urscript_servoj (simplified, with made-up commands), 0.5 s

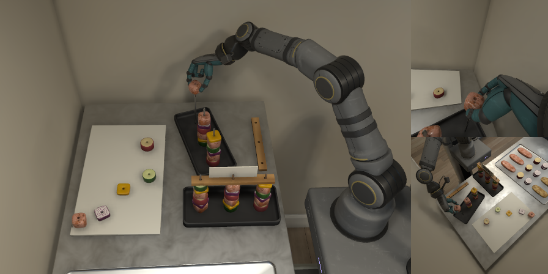R joints 51 33 -7 76 52 51 -34, 479 -374 168, 31 39 -87, 79 -61 0, 18, tips 15 18 104, 13 59 105, 5 38 53. Torso joints 532. Base. Camera 492 614 1055, -3 -66 -75, -100 3 1
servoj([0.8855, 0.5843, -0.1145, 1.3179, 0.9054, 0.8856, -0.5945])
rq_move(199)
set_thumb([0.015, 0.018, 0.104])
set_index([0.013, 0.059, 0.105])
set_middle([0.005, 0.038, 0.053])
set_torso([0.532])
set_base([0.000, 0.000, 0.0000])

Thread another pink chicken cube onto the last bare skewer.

servoj([0.9046, 0.6286, -0.0837, 1.3685, 0.9559, 0.8184, -0.6859])
rq_move(247)
set_thumb([0.015, 0.031, 0.101])
set_index([0.015, 0.046, 0.102])
